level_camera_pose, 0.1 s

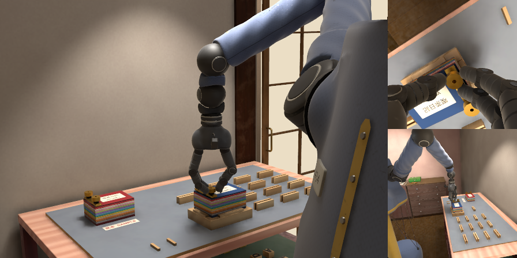R 42 422 1281, -1 100 0, -100 -1 -1, 17, tips 0 -20 176, 15 20 177, -15 19 177. Base. Camera 552, 0 20 98, 100 2 0
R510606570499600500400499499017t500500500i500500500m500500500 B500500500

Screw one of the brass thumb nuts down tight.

R510606570499600500402499518000t500521491i500484495m500484495
